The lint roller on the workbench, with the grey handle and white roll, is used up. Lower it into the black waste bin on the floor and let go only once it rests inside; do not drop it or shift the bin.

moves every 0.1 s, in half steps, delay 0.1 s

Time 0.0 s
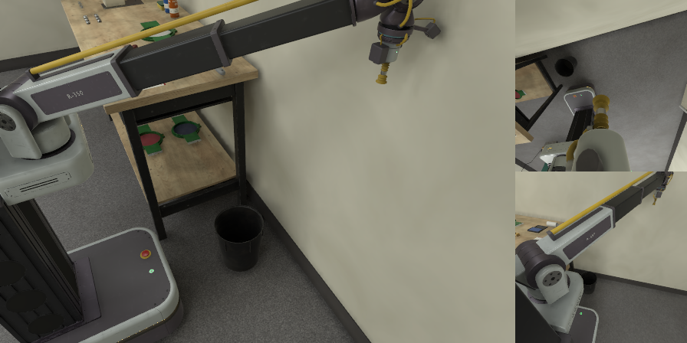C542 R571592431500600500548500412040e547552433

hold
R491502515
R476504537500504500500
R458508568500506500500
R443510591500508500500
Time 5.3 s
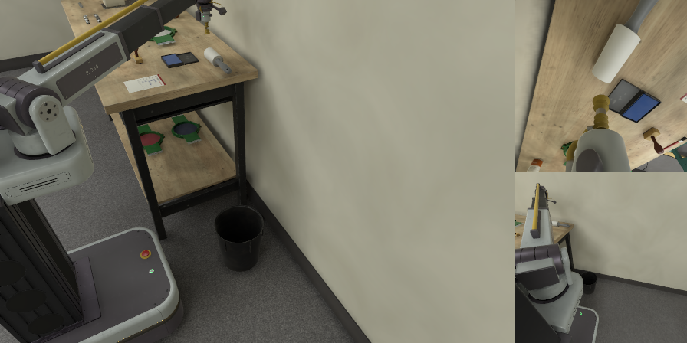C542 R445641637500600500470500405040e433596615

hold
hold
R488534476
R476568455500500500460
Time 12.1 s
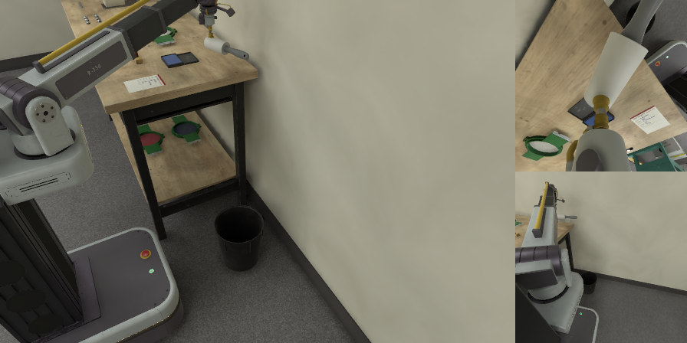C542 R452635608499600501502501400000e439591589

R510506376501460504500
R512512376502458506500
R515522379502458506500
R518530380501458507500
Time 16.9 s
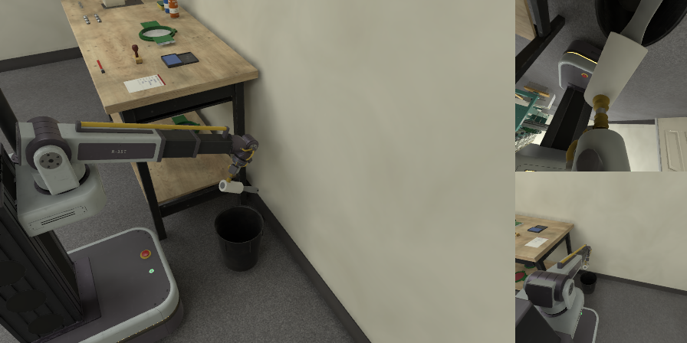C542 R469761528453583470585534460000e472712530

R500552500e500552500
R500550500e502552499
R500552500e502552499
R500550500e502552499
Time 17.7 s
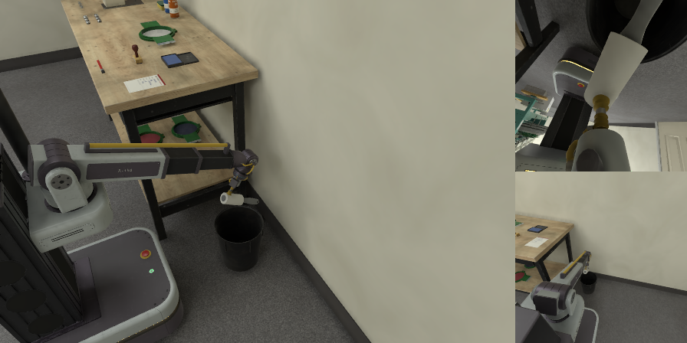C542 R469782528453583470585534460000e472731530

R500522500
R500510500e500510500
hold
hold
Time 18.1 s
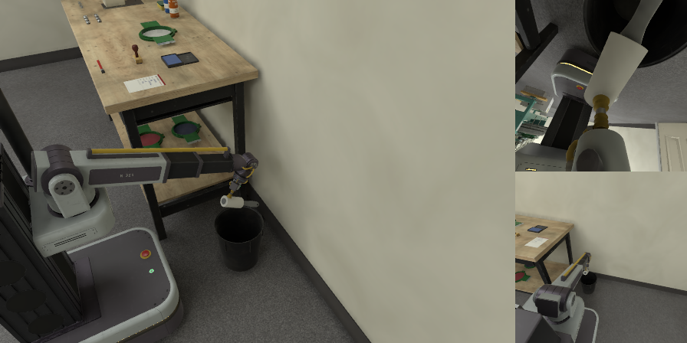C542 R469785528453583470585534460000e472736530

hold
hold
R496512483
R492524465500500503500
R489546449496500508500
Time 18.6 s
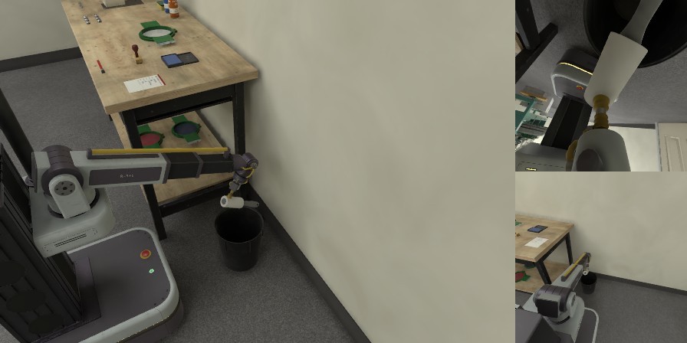C542 R469786527453583470585534460000e472737529

R493564447493500514500
R498584463492500512500
R503596485492500509500
R504602499
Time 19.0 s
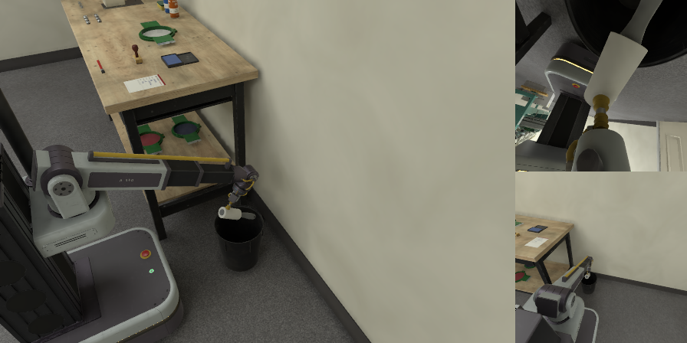C542 R467797518448579468583538459000e473748523

R503604503
R500604500
R500602500
R500604500
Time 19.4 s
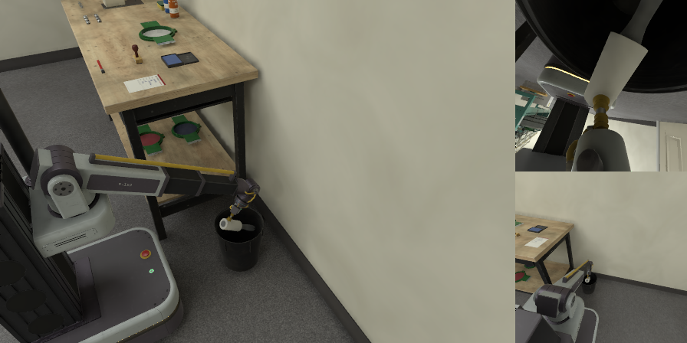C542 R468816518446577466582539458000e475767524

R500602500
R500604500501500502500
R500600500
R499592498502500499500
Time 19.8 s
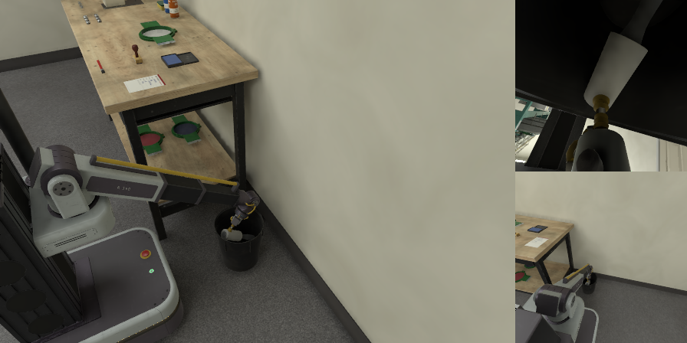C542 R468834518446577466582539458000e476784524

R496580498
R496560498502500496500
R495548497502500496500
R497534497
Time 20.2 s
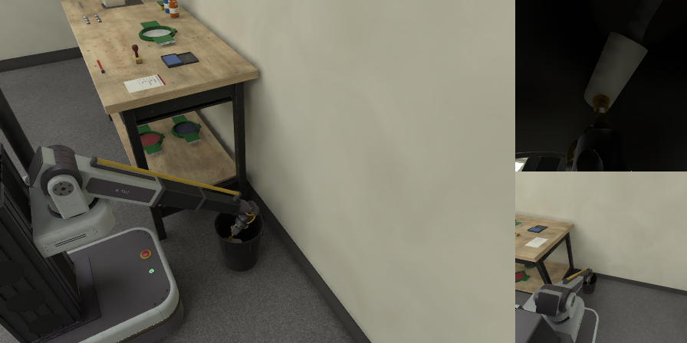C542 R467852518446578467582539458000e476799524

R497526497
R499516498
R498510501
hold
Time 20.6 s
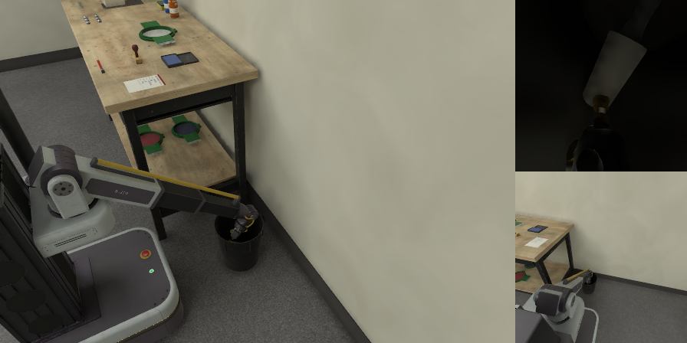C542 R467857517448579467583538459000e475803524

R500502500
hold
hold
R500502500500500500530
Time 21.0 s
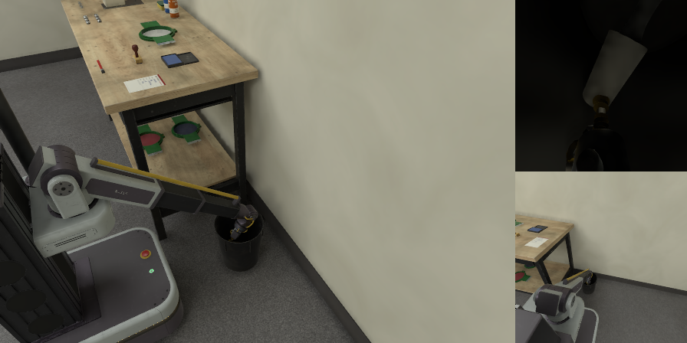C542 R467858517448579468583538459000e475803524

hold
hold
hold
hold
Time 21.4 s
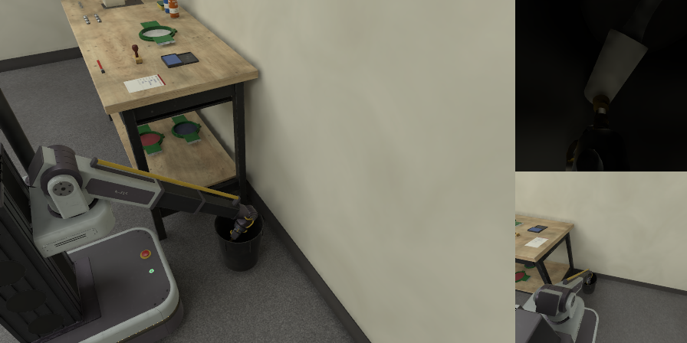C542 R467858517448579468583537459040e475804524

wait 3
R501496502
R504490502
R507478505502500499500
R511460507503500495500
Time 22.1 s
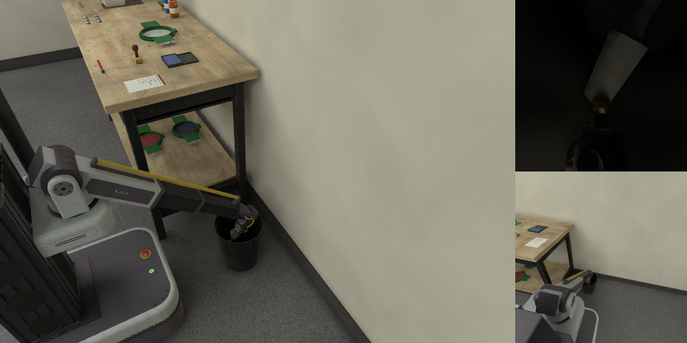C542 R467857518448579468583538459040e475803524

R512436508505500493500
R515410509505500493500
R512392508505500493500
R511386507504500492500
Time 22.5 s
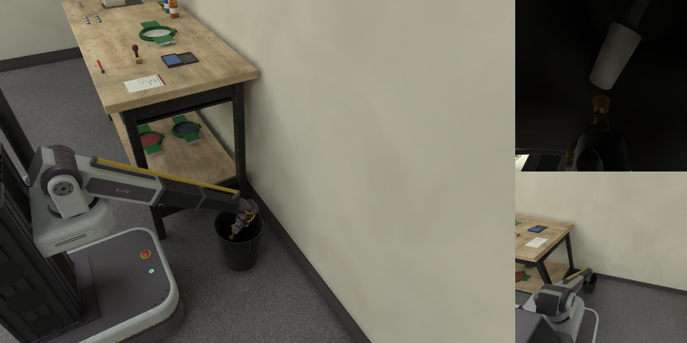C542 R469847519451581470584536460040e476792524

R507384505502500493500
R505386503503500495500
R504386502503500495500
R504386502503500495500
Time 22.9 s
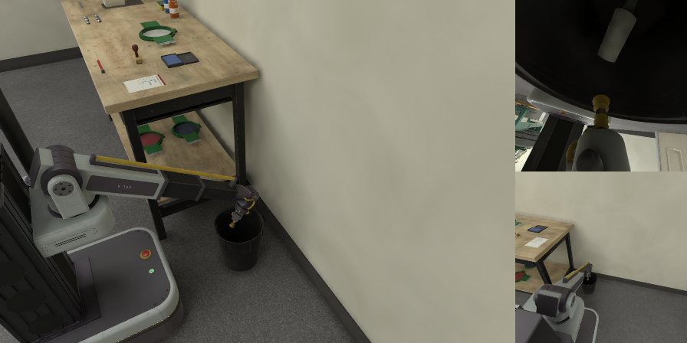C542 R471825520454584471586533460040e474771523

R503394500502500496500
R501414502503500497500
R500442500
R500472500502500499500
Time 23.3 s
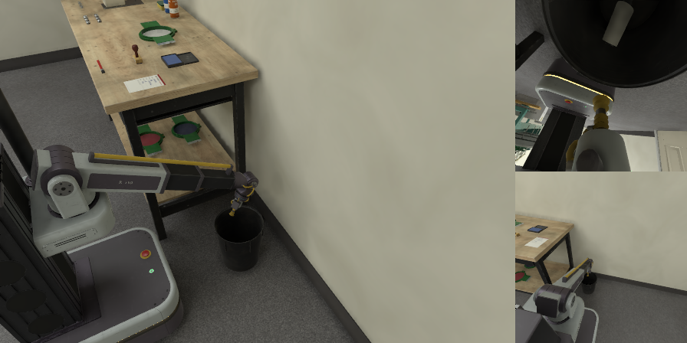C542 R471805520457586473587531461040e473752522

hold
hold
hold
hold
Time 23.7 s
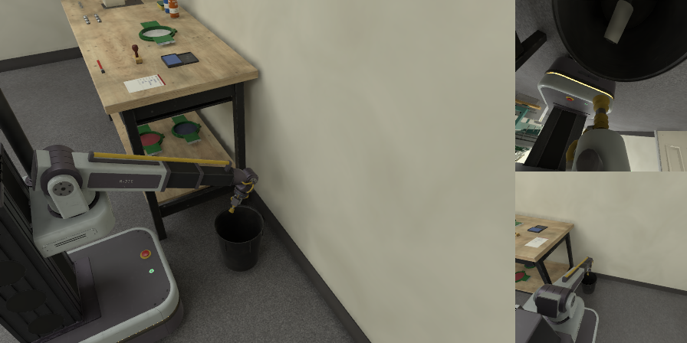C542 R471801520458587474587531461040e472749522

hold
hold
hold
hold
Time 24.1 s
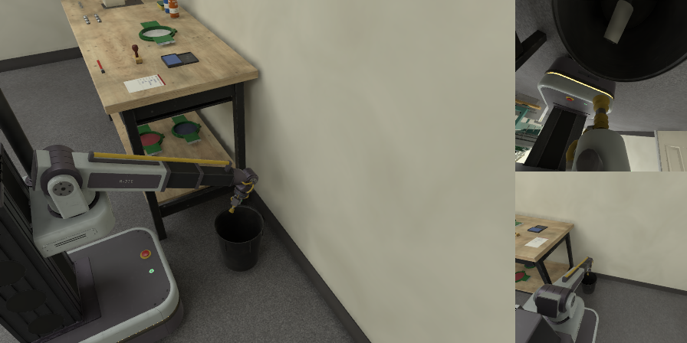C542 R471802520457587474587531461040e472749522

hold
hold
hold
hold
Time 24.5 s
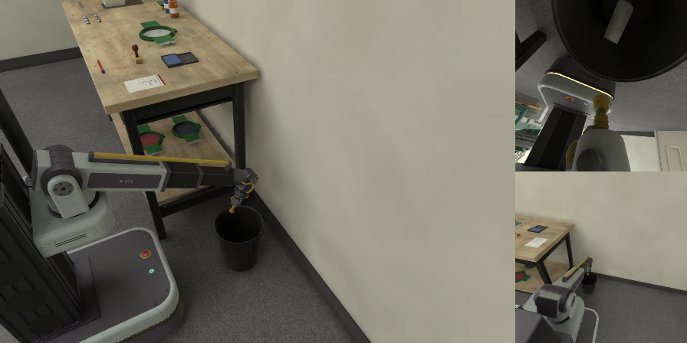C542 R471802520457587474587531461040e472749522

done
